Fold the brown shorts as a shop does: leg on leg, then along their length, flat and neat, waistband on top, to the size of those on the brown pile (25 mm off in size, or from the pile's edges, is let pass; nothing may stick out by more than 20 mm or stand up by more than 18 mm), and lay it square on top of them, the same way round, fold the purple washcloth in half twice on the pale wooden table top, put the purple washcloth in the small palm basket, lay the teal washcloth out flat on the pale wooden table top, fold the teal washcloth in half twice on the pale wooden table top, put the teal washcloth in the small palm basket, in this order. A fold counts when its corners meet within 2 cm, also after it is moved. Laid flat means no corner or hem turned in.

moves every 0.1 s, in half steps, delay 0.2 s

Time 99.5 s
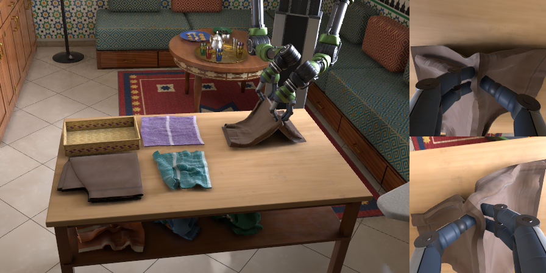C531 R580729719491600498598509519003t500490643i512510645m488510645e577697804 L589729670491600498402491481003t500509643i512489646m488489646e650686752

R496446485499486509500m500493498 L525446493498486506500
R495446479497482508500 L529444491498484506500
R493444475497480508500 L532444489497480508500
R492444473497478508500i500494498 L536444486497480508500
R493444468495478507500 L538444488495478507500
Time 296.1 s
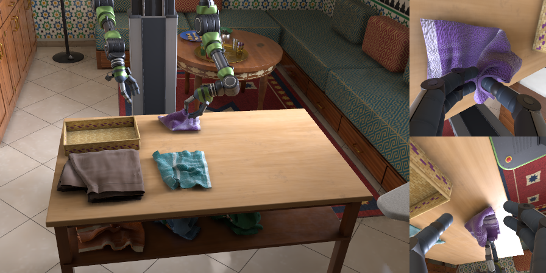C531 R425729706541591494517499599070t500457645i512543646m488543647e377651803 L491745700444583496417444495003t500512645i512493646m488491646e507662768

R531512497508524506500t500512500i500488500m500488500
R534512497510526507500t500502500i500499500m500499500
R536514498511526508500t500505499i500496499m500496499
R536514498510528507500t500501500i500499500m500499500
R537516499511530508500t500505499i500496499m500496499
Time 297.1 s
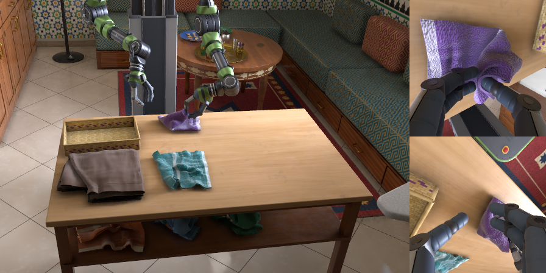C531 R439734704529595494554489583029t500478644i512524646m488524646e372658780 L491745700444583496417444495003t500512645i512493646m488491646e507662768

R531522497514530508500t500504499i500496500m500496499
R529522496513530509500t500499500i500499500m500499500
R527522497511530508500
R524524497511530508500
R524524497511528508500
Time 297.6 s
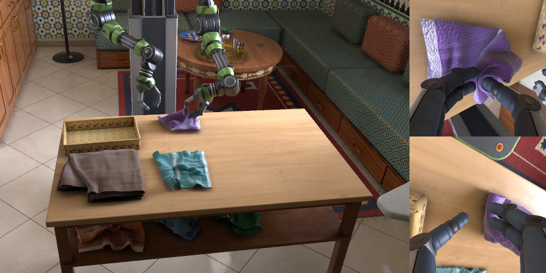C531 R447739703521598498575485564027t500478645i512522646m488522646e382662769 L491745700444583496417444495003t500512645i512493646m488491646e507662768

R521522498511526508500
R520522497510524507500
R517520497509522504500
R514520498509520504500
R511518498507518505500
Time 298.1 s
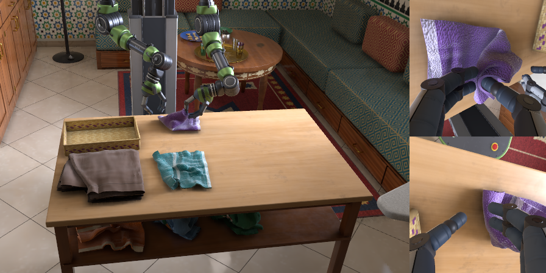C531 R452744703515599502588485545029t500476645i512522646m488522647e393663760 L491745700444583496417444495003t500512645i512493646m488491646e507662768

R506512499505512503500
hold
hold
R499502502
hold
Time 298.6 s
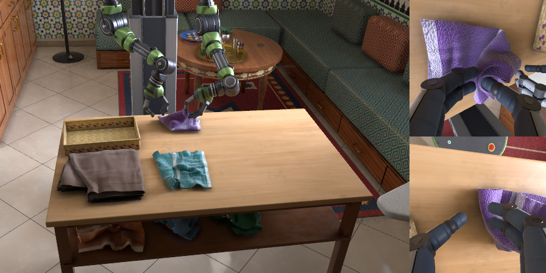C531 R454747702514599505592485535029t500476645i512522646m488522647e398663756 L491745700444583496417444495003t500512645i512493646m488491646e507662768

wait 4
R497502500
hold
hold
hold
R500506503500502500500
R504510505
R507516505500504500500
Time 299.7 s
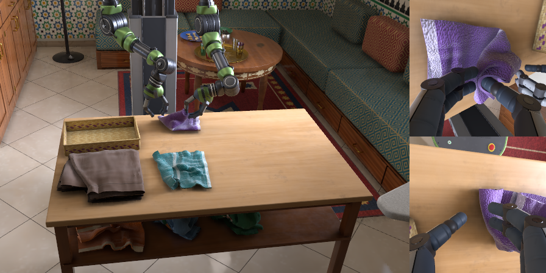C531 R454747702514599505592485535029t500476645i512522646m488522647e398663756 L491745700444583496417444495003t500512645i512493646m488491646e507662768

R507520505500504500500
R507524505500506500500
R505526503500506500500
R505526503498506499500
R502526504
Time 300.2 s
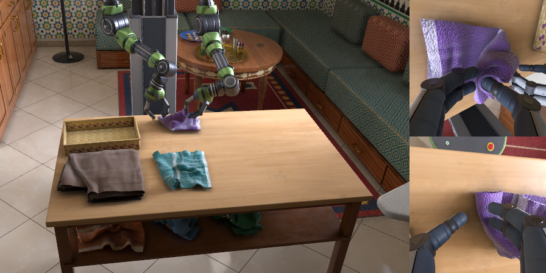C531 R455751703514599505594485532029t500476645i512522646m488522647e400662755 L491745700444583496417444495003t500512645i512493646m488491646e507662768

R500522503500504500500
R502518501
hold
hold
hold
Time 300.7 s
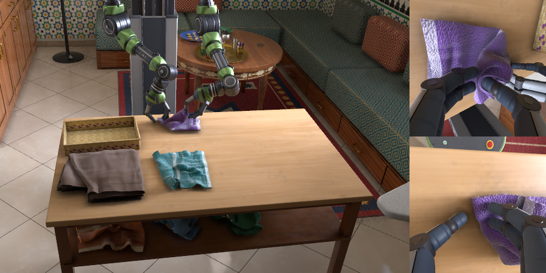C531 R456755703514599504595485529029t500476645i512522646m488522646e402662753 L491745700444583496417444495003t500512645i512493646m488491646e507662768

R500504503500500497500t500503500i500497500m500496500
R503504502501500496500t500504500
R503504502i500496500m500495500
R503504502501500496500t500504500i500496500m500495500
R503504502501500496500t500504500m500495500
R505504503502500494500t500504500i500497500m500495500
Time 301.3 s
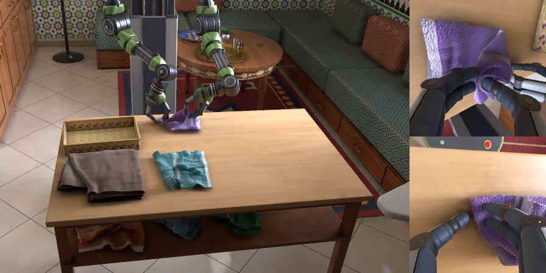C531 R457755703516599505594483529022t500480645i512519646m488519646e402662753 L491745700444583496417444495003t500512645i512493646m488491646e507662768

R505504503t500504501i500497501m500495500
R505504503501500496500t500504500i500497501m500495500
R505504503501500496500t500504500i500497501m500495500
R505504503502500494500t500505500i500496500m500495500
R505504503t500505500i500496500m500495500
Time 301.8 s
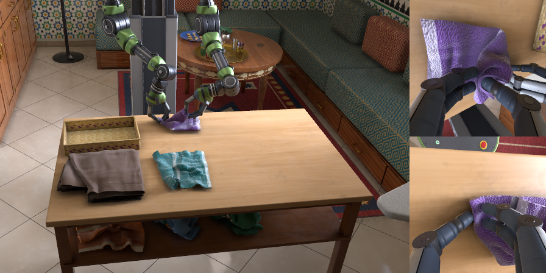C531 R458755704520598506594479529011t500486645i512514646m488513647e401662753 L491745700444583496417444495003t500512645i512493646m488491646e507662768

R505504503502500497500t500505500i500496500m500495500
R503504502t500505500i500496500m500495500
R502504501501500498500t500506500i500495500m500494500
Rt500501499i500495500m500494499
Ri500494500m500498499
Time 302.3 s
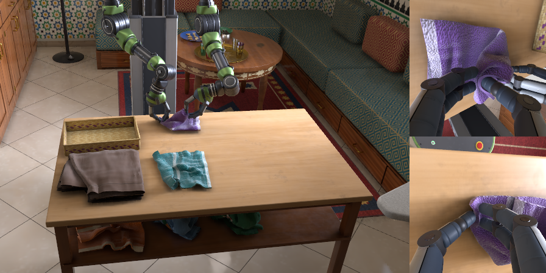C531 R459755704522597507593476528003t500489646i512510647m488509647e401662754 L491745700444583496417444495003t500512645i512493646m488491646e507662768

Ri500493499
Ri500492499
R499502502500502500500t500504499i500496498m500497499 L502502501
R499496502500502497500t500507497i500494497m500494498 L503504502
R500490503501502496500t500509496i500493496m500493497 L506506502499500502500
R503482502502502494500 L506508502499500504500
R506478502502504494500 L508508503
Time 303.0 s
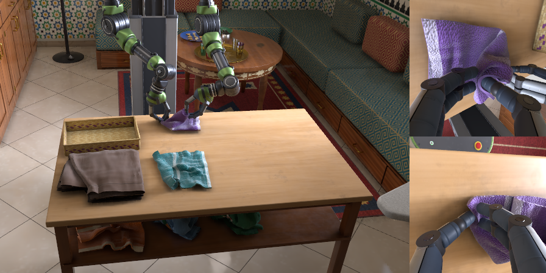C531 R459755704524597507593475528002t500488646i512507648m488507647e401662754 L491745700444583496417444495003t500512645i512493646m488491646e507662768

R509476501502504494500m500494498 L509510504499500504500
R513476502501504491500 L509512504
R516478501501504491500 L508512503499500504500
R518480503501504491500 L508514503
R518484503503504492500 L507514505499500504500
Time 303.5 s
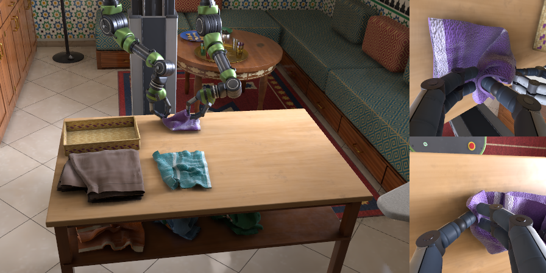C531 R461749704529595508592470525001t500489646i512506647m488507647e398663756 L493747700442581496419441495003t500512645i512493646m488491646e509661765

R519488504503504492500 L505514503
R518490503502504494500 L503512502500500503500
R515492503502502494500 L503512502
R512496504501502496500 L502510501500500503500
hold
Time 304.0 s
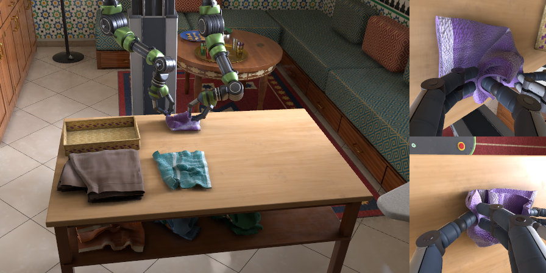C531 R465746705534594508591465522001t500489646i512506647m488507647e398663756 L494749701440580496421439495003t500512645i512493646m488491646e512660762

hold
hold
hold
L502504501501500491500t500495498i500503499m500502499
L503504502501500484500t500503499i500494500m500494500
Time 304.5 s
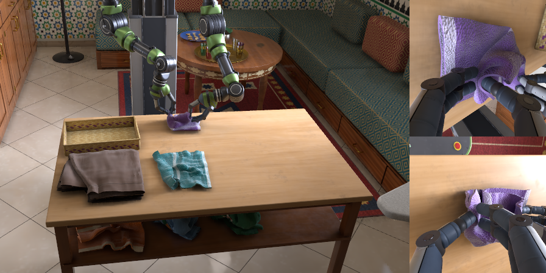C531 R467745705536593508590463520001t500489646i512506647m488507647e398663756 L495750701438579496422438495003t500512645i512493646m488491646e513660760

L503502502501500478500t500511500i500485500m500486500
R499500502 L504502501501500478500t500514500i500482500m500484500
L504502501501500478500t500513501m500487501
L506502502501500478500t500507500
L506500502501500478500
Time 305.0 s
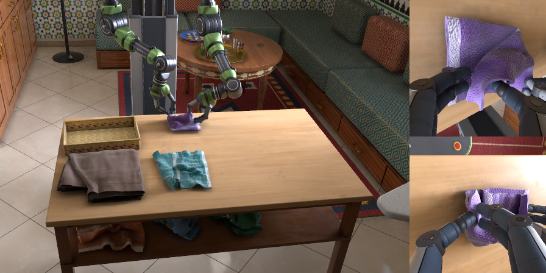C531 R467745705536593508590463520001t500489646i512506647m488507647e398663756 L496750701448585497415448494022t500521645i512482646m488481646e509661765

L506500502502500477500m500499500
L504500501502500477500
L504500501501500478500
L504500501501500478500
L505500503501500478500
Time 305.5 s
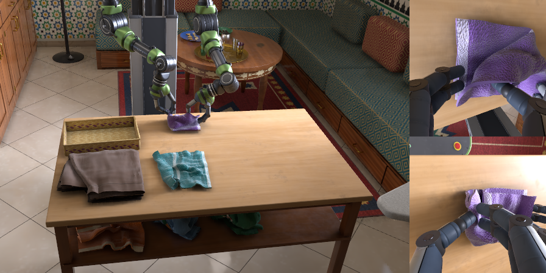C531 R467745705536593508590463520001t500489646i512506647m488507647e398663756 L498750701465594498407465494036t500527645i512474647m488474647e505662772

hold
L502500501
hold
hold
hold
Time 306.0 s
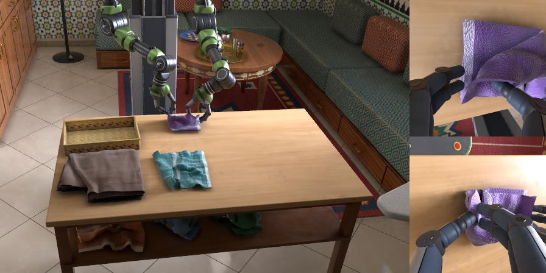C531 R467745705536593508590463520001t500489646i512506647m488507647e398663756 L499750701476597498403476494036t500528645i512474647m488474647e503663776

R502502501 L501502498
R504500501 L502504497
R509498501500502500500 L506504492
R512496504 L508504489
R515496503500502500500 L510504485
R518498503500504500500 L511506484
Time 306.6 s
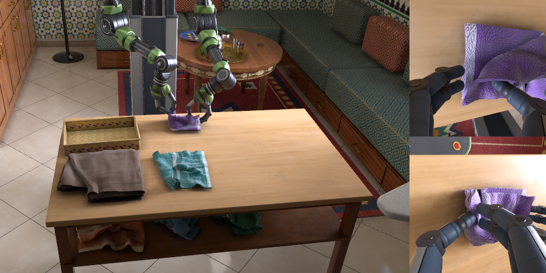C531 R468744705536593508591463520001t500489646i512506647m488507647e399663755 L500750700475597498403475494036t500528645i512474647m488474647e504663775

R522498503 L511506481
R525498503500504500500 L512506479
R525500503 L513504478
R526500501500504500500 L513504478499500502500
R523502502 L511504478
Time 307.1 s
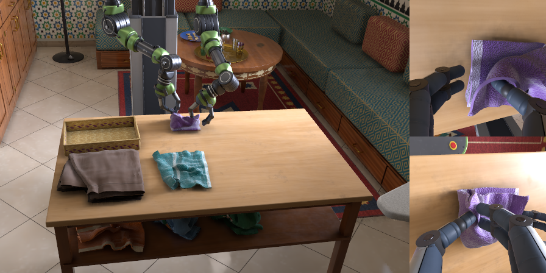C531 R473743705536593507591463517001t500489646i512506647m488507647e402662754 L503751696475597498403475494036t500528645i512474647m488474647e506662769

R523504502500504500500 L509504480
R522504501 L508504481
R519504501498504499500 L509504484
R516504501 L505504489
R513504502 L504502491
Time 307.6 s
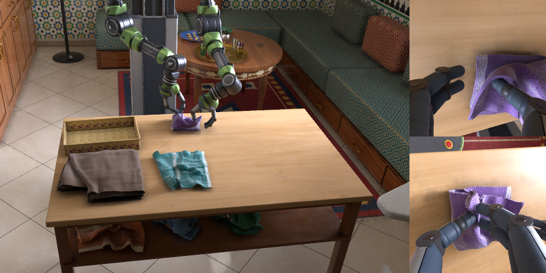C531 R478743705536593506592463515001t500489646i512506647m488507647e406662751 L505751691475597498403474494036t500528645i512474647m488474647e508661763

L501502496502500501500
hold
hold
hold
hold
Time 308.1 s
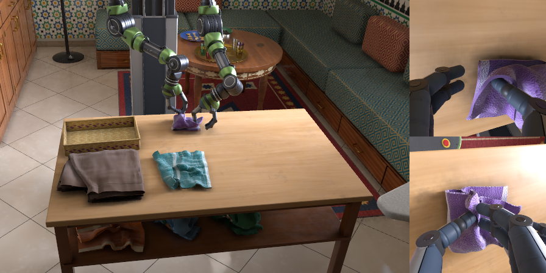C531 R481744705537593505592463515001t500489646i512506647m488507647e408661750 L506752689474597499404474494036t500528645i512474647m488474647e510660760

hold
R497500500 L498502503498502499500
R494500501501500498500 L498500506498504499500
R490498500 L496498509500508500500
R487498501 L496498512500512500500
R484498501 L496498517500514500500
R483498503501500498500 L497498518500516497500
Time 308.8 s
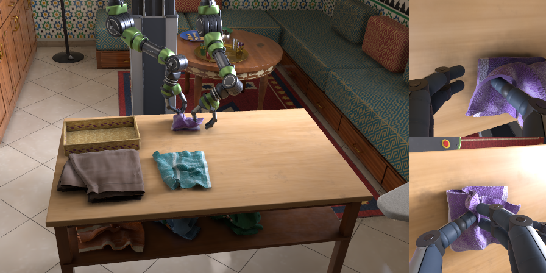C531 R480743705538592506591462514001t500489646i512506647m488507647e407661751 L506751690474597499403474497036t500528645i512474647m488474647e509660761

R482498502500500497500 L498500520501518498500
R482500502500500497500 L498502520500518500500
R483500500 L501502520500518500500
R486500500501500498500 L502504518498518499500
R486502500501500498500 L502504518501516498500
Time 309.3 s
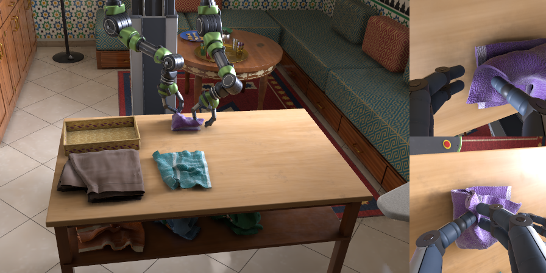C531 R476743705539592506591461514001t500489645i512506647m488507647e403662753 L505751694475597502404475510036t500528645i512474647m488474647e509660761

R487502501 L503506517501514498500
R489502502500500497500 L502504514501512498500
R492502501 L502504511
L500504507500506500500
hold
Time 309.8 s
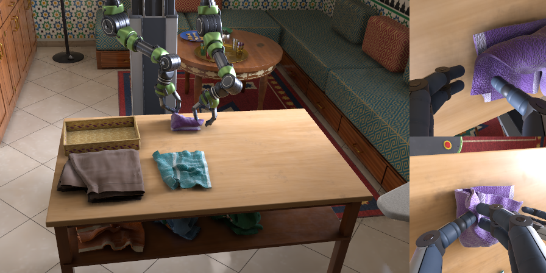C531 R474743705540591507590460514001t500489645i512506647m488507647e401662754 L506752698476597505405476520036t500528645i512474647m488474647e509660761

hold
hold
L504502501500498507500t500496500i500505500m500505500
L508504503499496516500
L512504504498494523500t500496500i500505500m500505500
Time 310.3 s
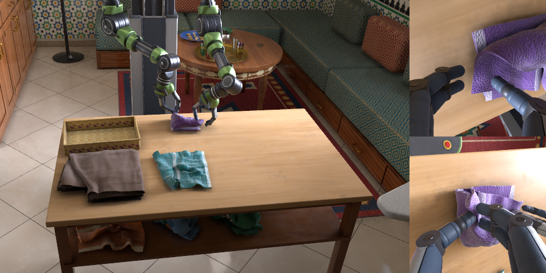C531 R473743705540591507590459514001t500489645i512506647m488507647e400662754 L506752698476597506406475522036t500528645i512474647m488474647e509660761

L512506504496496527500t500496500i500504500m500504500
L513506502498496528500t500500501i500501500m500501500
L513506502498496528500t500497499i500503499m500503499
L513506502499496526500t500498500i500501500m500501500
L510506502498496523500t500497499i500502499m500502499
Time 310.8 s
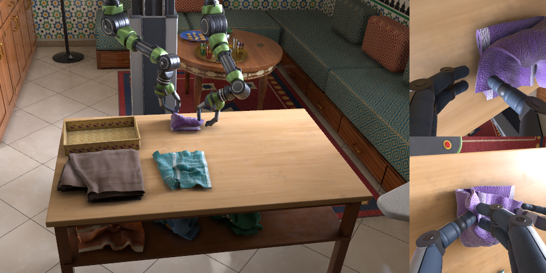C531 R473743705540591506590459514001t500489645i512506647m488507647e400662754 L508752699460592503410460520025t500522645i512480647m488480647e515658755

L500504503t500495499i500504499m500504499
L492504501500498507500t500499500i500500501m500500501
L483504503t500499500i500501500m500501500
L480504503t500502501i500498501m500498501
L480504503
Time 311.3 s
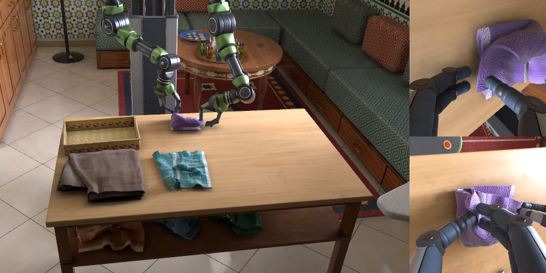C531 R474743705540591507590459514001t500489645i512506647m488507647e400662754 L509753699447585501417447518018t500518644i512483646m488483646e523653746

L480502503
L483500503
L483500503
L486500502
L486500502
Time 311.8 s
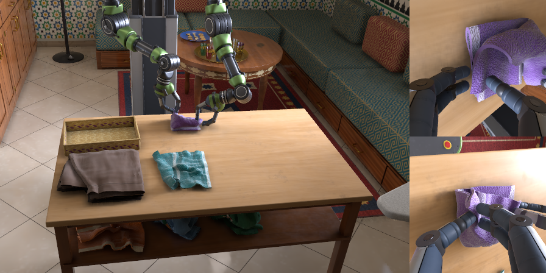C531 R473743705540591507590459514001t500489645i512506647m488507647e400662754 L505753700446584501417447518022t500520645i512481647m488481647e519655750

L489498502
L490496500
L494496501
L493498503
hold
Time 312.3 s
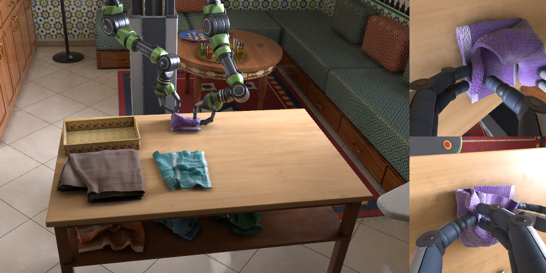C531 R473743705540591507590459514001t500489645i512506647m488507647e400662754 L503751700446584501417447518022t500520645i512481647m488481647e517657753

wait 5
L500502500
hold
hold
L501504498t500496500i500505500m500505500
L504504498
L506506499t500495500i500505500m500506500
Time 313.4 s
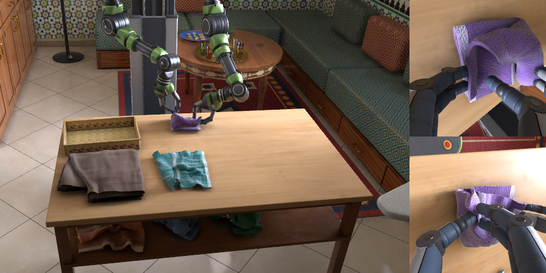C531 R473743705540591507590459514001t500489645i512506647m488507647e400662754 L502751700446584501417447518022t500520645i512481647m488481647e516658754

L506506499t500495500i500505500m500506500
L504506501t500496500i500505500m500506500
L504506501t500495500i500505500m500506500
L504506501t500495500i500505500m500506500
L504504498i500505500m500506500
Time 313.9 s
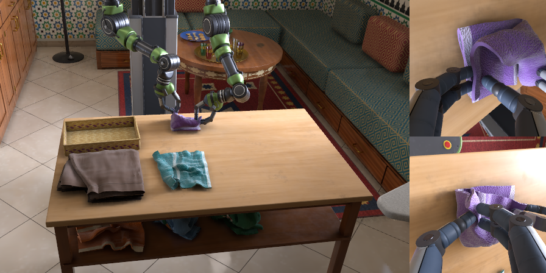C531 R473743705540591507590459514001t500489645i512506647m488507647e400662754 L503751700446584501417447518010t500514645i512487647m488488647e517657752

Lt500495500i500506500m500506500
Lt500494500i500506500m500507499
Lt500498499i500507499
Lt500495498i500504498
Lt500491496i500507497m500509496
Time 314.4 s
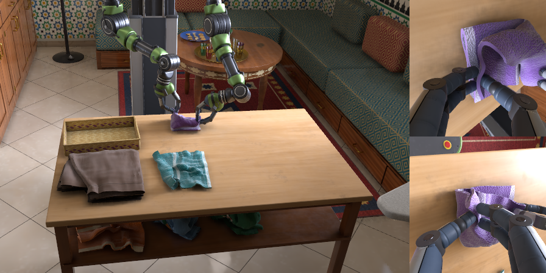C531 R473743705540591507590459514001t500489645i512506647m488507647e400662754 L504752700446584501417447518001t500511647i512493648m488493649e518656751

Lt500489496i500507497m500509496
hold
L499500502
L495498504500498500500
L494496505500494500500
L491494506500492500500
L489492509498492499500
L489492509498492499500
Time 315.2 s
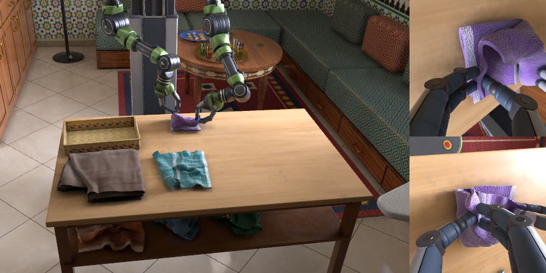C531 R473743705540591507590459514001t500489645i512506647m488507647e400662754 L503751700446584501417447517000t500511647i512494648m488494649e517657753

L489492512500490500500
L488494514500488500500
L490496515500488500500
L490500515500488500500
L491502516499488502500
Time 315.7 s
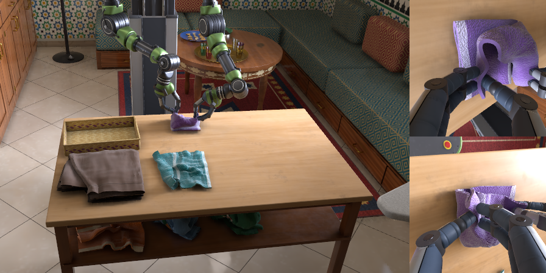C531 R473743705540591507590459514001t500489645i512506647m488507647e400662754 L501749702447585497416447511000t500511647i512494648m488494649e512660762

L493506517499488502500
L496508517500490500500
L496510517500490500500
L497510515500490500500
L498512513500492500500
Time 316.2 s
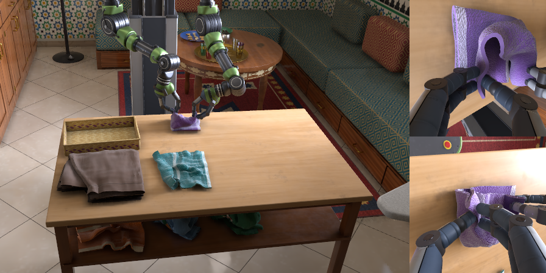C531 R473743705540591507590459514001t500489645i512506647m488507647e401662754 L500749705447584492415447503000t500511647i512494648m488494649e508662770

L499512512500494500500
L499510509500496500500
hold
hold
hold
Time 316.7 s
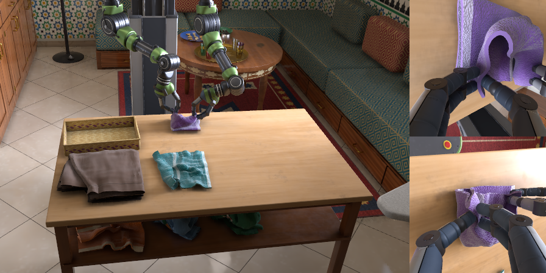C531 R473743705540591507590459514001t500489645i512506647m488507647e401662754 L499751708447584489415447498000t500511647i512494648m488494649e507662773

R494502501 L496498502
R490500500 L492492501
R486500500 L487488501
R484500501 L483486500
R483500500 L480484498
R484500499 L477486498
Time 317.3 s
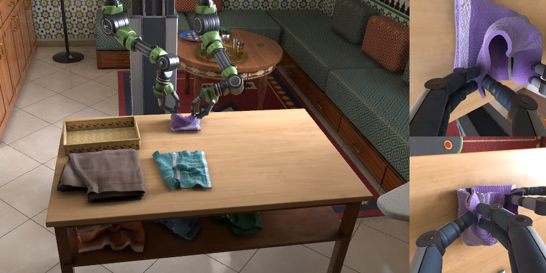C531 R472743705540591507590459514001t500489645i512506647m488507647e400662755 L498750708447584489415447498000t500511647i512494648m488494649e506663774

R484500499 L477488501
R487500501 L477492501
L478494499
L483498500
L493502500
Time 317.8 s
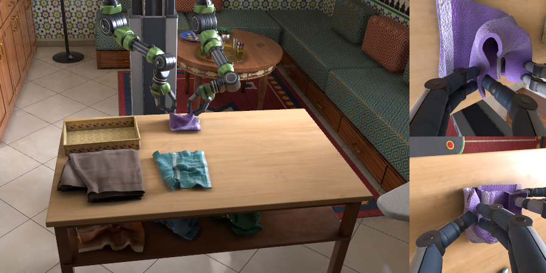C531 R469742705540591507590459514001t500489645i512506647m488507647e398663756 L494746708448584489415447498000t500511647i512494648m488494649e503663778

L504506501
L512512501
L516514501
L519516504
L520516502
